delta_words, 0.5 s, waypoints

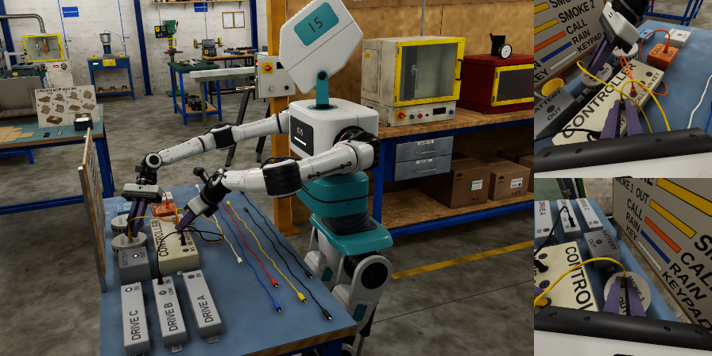R -471 653 1339, -18 70 -70, -97 -1 24, 11. L -308 642 1353, -64 70 32, 45 1 89, 11. Base. Camera 720, -1 34 94, 100 4 0

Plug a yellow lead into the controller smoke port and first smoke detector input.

R down 17 tipaway 1 close 11 L down 15 tipright 1 close 11 B500500500
